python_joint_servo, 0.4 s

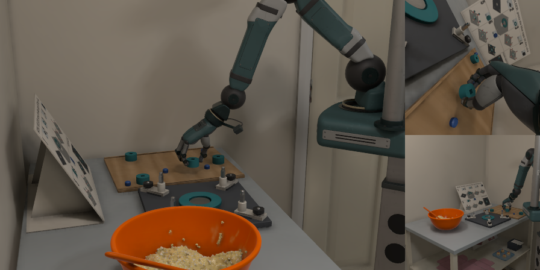R joints -28 37 123 -21 -27, 511 242 58, 23 -19 -95, 64 77 0, 34, tips 15 21 124, 24 70 125, 6 70 125. Torso joints 712. Base. Camera -313 1590 606, 48 -83 -28, -86 -50 0
arm.servo_j([-0.497, 0.650, 2.154, -0.369, -0.480])
arm.gripper.move(0.034)
arm.move_thumb(0.015, 0.021, 0.124)
arm.move_index(0.024, 0.070, 0.125)
arm.move_middle(0.006, 0.070, 0.125)
torso.move(0.712)
base.move(0.000, 0.000, 0.000)

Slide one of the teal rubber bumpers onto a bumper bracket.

arm.servo_j([-0.581, 0.539, 2.103, -0.208, -0.477])
arm.gripper.move(0.019)
arm.move_thumb(0.015, 0.027, 0.123)
arm.move_index(0.024, 0.068, 0.124)
arm.move_middle(0.006, 0.067, 0.124)
